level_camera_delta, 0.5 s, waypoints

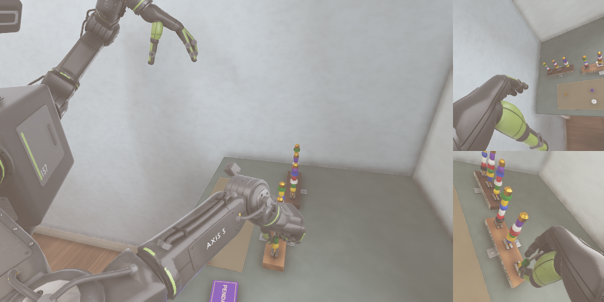R 101 469 447, -7 98 16, 92 0 40, 9, tips 15 30 124, 15 64 125, 6 43 74, -10 41 65, -22 40 58. L -153 105 758, 0 100 0, -97 0 -24, 96, tips 15 12 123, 21 -106 124, 4 -106 125, -13 -107 122, -28 -104 102. Base. Camera 544, -2 47 88, 100 4 0

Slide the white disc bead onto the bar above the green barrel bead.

R496444504500500500505t500496500i500503500m500500500r500500500l501499501 L500500500500500500500 B500500500
